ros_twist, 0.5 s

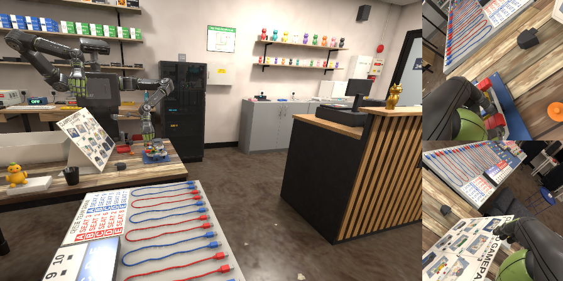R 424 -44 1106, 0 0 -100, 100 0 0, 96, tips 15 -12 123, 21 106 124, 4 106 125, -13 107 122, -28 104 102. L 532 257 810, -1 0 -100, -100 5 1, 5, tips 15 -33 124, 15 -61 125, 6 -44 69, -10 -40 61, -21 -39 55. Base. Camera 1747 137 1244, -86 40 -32, 41 91 4

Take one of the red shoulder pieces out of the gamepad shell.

right_twist: {linear: {x: 0.000, y: 0.000, z: 0.000}, angular: {x: 0.00, y: 0.00, z: 0.00}}
right_gripper: {position: 0.096}
right_thumb: {thumb_x: 0.000, thumb_y: 0.000, thumb_z: 0.000}
right_index: {index_x: 0.000, index_y: 0.000, index_z: 0.000}
right_middle: {middle_x: 0.000, middle_y: 0.000, middle_z: 0.000}
right_ring: {ring_x: 0.000, ring_y: 0.000, ring_z: 0.000}
right_little: {little_x: 0.000, little_y: 0.000, little_z: 0.000}
left_twist: {linear: {x: 0.001, y: -0.001, z: 0.013}, angular: {x: 0.00, y: 0.00, z: 0.00}}
left_gripper: {position: 0.000}
left_thumb: {thumb_x: 0.000, thumb_y: 0.000, thumb_z: 0.000}
left_index: {index_x: 0.000, index_y: 0.000, index_z: 0.000}
left_middle: {middle_x: 0.000, middle_y: 0.000, middle_z: -0.008}
left_ring: {ring_x: 0.000, ring_y: -0.002, ring_z: -0.005}
left_little: {little_x: -0.002, little_y: -0.002, little_z: -0.005}
cmd_vel: {linear: {x: 0.000, y: 0.000}, angular: {z: 0.000}}
